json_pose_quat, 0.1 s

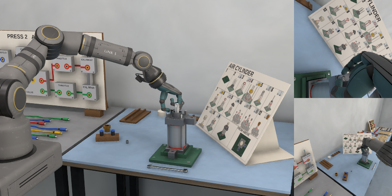R 525 -335 949, -14 -9 -99, 63 -78 -2, 7, tips 16 25 90, 15 53 92, 5 37 54. Base. Camera -849 -770 1414, 90 35 -27, 35 -94 -2
{"arm": {"position": [0.525, -0.335, 0.949], "rotation": [0.020, 0.939, 0.334, -0.083], "gripper": 0.007, "thumb": [0.016, 0.025, 0.090], "index": [0.015, 0.053, 0.092], "middle": [0.005, 0.037, 0.054]}, "base": [0.000, 0.000, 0.000]}

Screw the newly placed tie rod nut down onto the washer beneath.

{"arm": {"position": [0.527, -0.337, 0.951], "rotation": [0.047, 0.804, 0.589, -0.073], "gripper": 0.009, "thumb": [0.015, 0.024, 0.090], "index": [0.014, 0.055, 0.092], "middle": [0.005, 0.037, 0.059]}}
